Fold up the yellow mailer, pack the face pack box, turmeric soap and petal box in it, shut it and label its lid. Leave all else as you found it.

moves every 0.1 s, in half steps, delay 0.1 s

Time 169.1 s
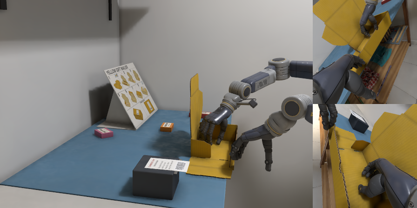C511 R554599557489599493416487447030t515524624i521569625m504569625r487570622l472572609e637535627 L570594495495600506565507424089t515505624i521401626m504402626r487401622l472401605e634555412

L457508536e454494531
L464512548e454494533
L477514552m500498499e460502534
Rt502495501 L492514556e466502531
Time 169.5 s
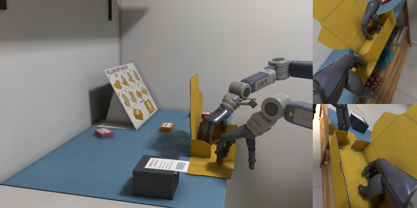C511 R554599557489599493416487447030t515524624i521569625m504569625r487570622l472572609e637535627 L561596504496600505564507423089t515505624i521402626m504401626r487401622l472401605e624555419

L506514560m501500500
L521514560m500501500
L531510550
L537504535i501499499
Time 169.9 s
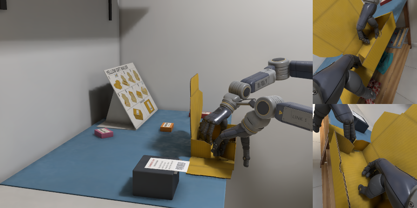C511 R554599557489599493416487447030t515524624i521569625m504569625r487570622l472572609e637535627 L564599516496600506564507424090t515505624i520401626m504401625r487401622l472401605e619556425

L537502521
Rt502496501 L534502511i501499500
Rt502496502 L521502505
L510496503
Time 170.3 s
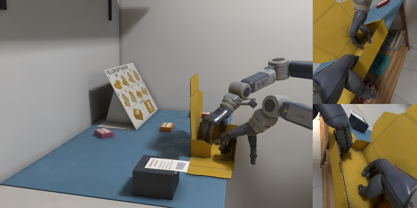C511 R554599557489599493416487447030t515524624i521569625m504569625r487570622l472572609e637535627 L571599520495600506565508424091t515505624i520398625m504401625r487401622l472401605e620558425

L495476497500504500500i502503501e493476495
L482452490i502504501
Rt501496501 L469428482498506500500i501503501
L462416477500506500500
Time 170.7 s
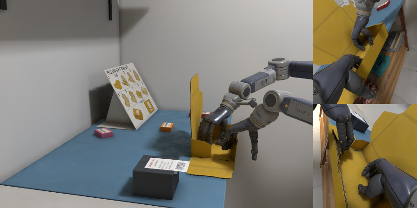C511 R554599557489599493416487447029t516525624i521569625m504569625r487570622l472572609e637535627 L569591519496600506563507423090t515505624i522400625m504401625r487401622l472401605e617551425

L468430472500506500500i500501500
L479454467502506502500i499500500
Rt500496502 L499482452507508505500e537508464
L519506433513508508500e571540447
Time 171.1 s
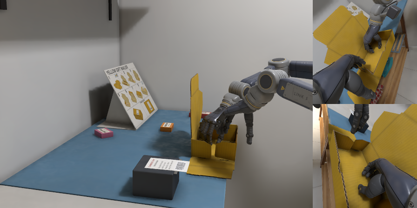C511 R554599557489599493416487447029t516525624i521569625m504569625r487570622l472572609e637535627 L563577512495600507559509420089t515505624i522401626m504401625r487401622l472401605e621547420

L539522418520510511500e610570438
L548526412524510515500e634586449
L545524421522508515500e629580471
L536518440518508512500e604562491
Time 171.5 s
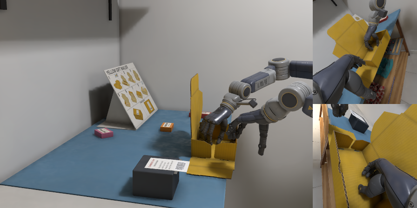C511 R554599557489599493416487447029t515525624i521569625m504569625r487570622l472572609e637535627 L572581495486596523552527419089t515505624i521401626m504401625r487401622l472401605e647564410

L518510469509504505500
L503506493502502500500
hold
hold
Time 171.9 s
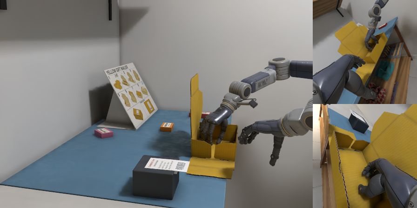C511 R554599557489599493416487447029t515525624i521569625m504569625r487570622l472572609e637535627 L576583489482594530548535419089t515505624i521401626m504401625r487401622l472401605e655569410

hold
hold
L496502501
L494502501
hold
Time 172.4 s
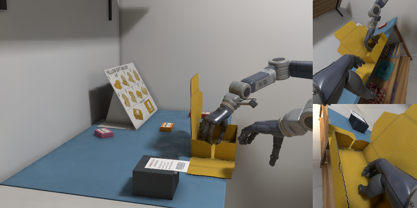C511 R554599557489599493416487447029t515525625i521569625m504569625r487570622l472572609e637535627 L575583489483594530548534419089t515505624i521401626m504401625r487401622l472401605e654568410

hold
Rt502495501
hold
R503538504 L500514498507500503500
R503542504 L507534493518502510500
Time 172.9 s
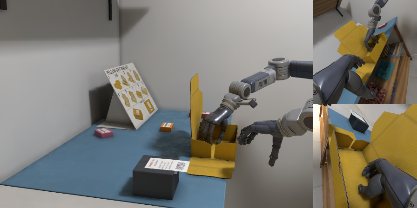C511 R554599557489599493416487447030t515525624i521569625m504569625r487570622l472572609e637535627 L575584489482593532548537420089t515505624i521401626m504401625r487401622l472401605e656570411

R502546502 L511550490526502514500
Rt501495501 L510558488529502516500
L511560490531502516500e571576571
L509562493531502516500e557564577
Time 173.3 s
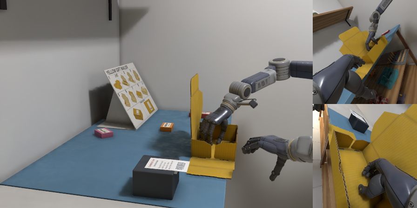C511 R554599557489599493416487447029t515525623i521569625m504569625r487570622l472572609e637535626 L578595487472581551541559430089t515505624i521401626m504401625r487401622l472401605e672589424

L503568493529502518500e540556581
L496578499529502518500e520548580
Rt502496502 L489582506529502516500e497536567
L481584511526502512500e478524548
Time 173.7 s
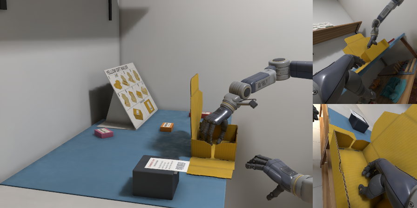C511 R554599557489599493416487447029t515525623i521569625m504569625r487570622l472572609e637535626 L578610487462562569530579446089t515505624i521401626m504401625r487401622l472401605e677599442

L472572516518500510500e467512523
Rt503496502 L462544520509500505500
Rt503496503 L456520518504500501500
L454508517
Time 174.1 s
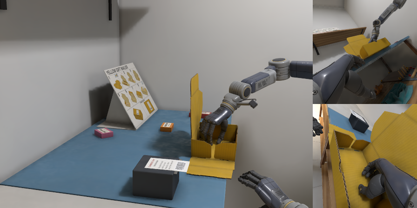C511 R554599557489599493416487447029t515525623i521569625m504569625r487570622l472572609e637535626 L571620492460552575526585454089t515505624i521401626m504401625r487401622l472401605e669600443

L458498514
L471486508498500500500
L480474505498502498500
L482460505496506499500e482484472
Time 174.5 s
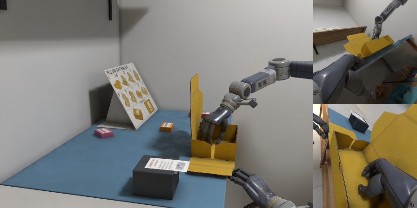C511 R554599557489599493416487447029t515525625i521569625m504569625r487570622l472572609e637535626 L565617494460553575525585453089t515505624i521401626m504401625r488402622l473401605e663599441

L477452505493510497500m500499500r499497499
L465448507493512495500
Rt504495501 L460444514491514493500m499496500
L467440523489516493500r500499500e440456462
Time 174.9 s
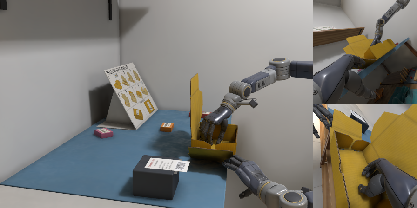C511 R554599557489599493416487447029t515525625i521569625m504569625r487570622l472572609e637535626 L560605495469558575523581446089t515506624i521401626m504402625r487400621l472401605e653592433

Rt503495501 L476436528489514495500e447456465
L482436533487512496500i500498499m500498500e452456473
L485440536485510496500i500496499m500501500r500501500e452454477
L487444538483510494500m500501500
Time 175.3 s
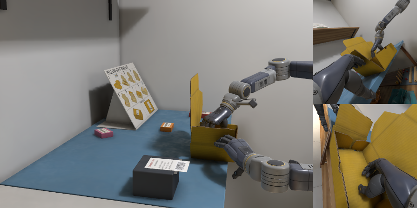C511 R554599557489599493416487447030t515524624i521569625m504569625r487570622l472572609e637535626 L556591502478567571519575436089t515506624i521404626m504400625r487400621l472401605e641582426

Rt503496502 L488458532485508496500i500495499
L492482515
L496498503i501496499
hold
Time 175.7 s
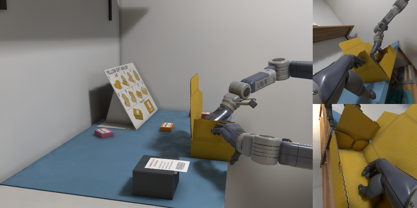C511 R554599557489599493416487447029t515525624i521569625m504569625r487570622l472572609e637535626 L555586506482572567518570431090t515506624i521400625m504400625r487400621l472401605e636576424

hold
hold
L496502503500500498500i501499499
L496504501
L496506501i500499500
